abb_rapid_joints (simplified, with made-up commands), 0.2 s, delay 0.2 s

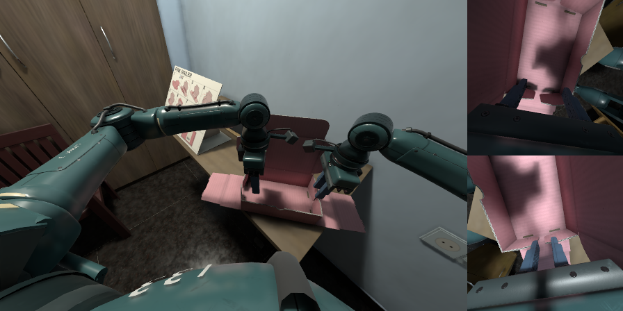R joints 75 41 -72 108 82 -94 -30, 444 -139 69, 5 10 -99, 100 7 6, 24. L joints 84 27 -80 105 89 -91 -10, 418 39 89, 0 -14 -99, -100 -5 1, 70. Torso joints 367. Base. Camera 108 23 439, 73 21 -65, 28 -96 0
T_ROB_R: MoveAbsJ [75.3,41.1,-72.4,107.9,81.8,-94.1,-29.5], v10, fine, tool0;
T_ROB_R: g_MoveTo 24.5;
T_ROB_L: MoveAbsJ [84.2,27.1,-80.1,104.7,88.8,-90.7,-9.8], v10, fine, tool0;
T_ROB_L: g_MoveTo 70.2;
Set_torso [367.4];
Set_base [0.0,0.0,0.0];

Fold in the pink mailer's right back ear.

T_ROB_R: MoveAbsJ [75.0,40.8,-74.2,106.9,81.5,-92.7,-30.0], v40, fine, tool0;
T_ROB_R: g_MoveTo 27.8;
T_ROB_L: MoveAbsJ [85.9,30.6,-81.8,105.7,90.0,-92.1,-11.9], v100, fine, tool0;
T_ROB_L: g_MoveTo 94.7;
Set_torso [368.6];
Set_base [0.1,-0.2,0.0];
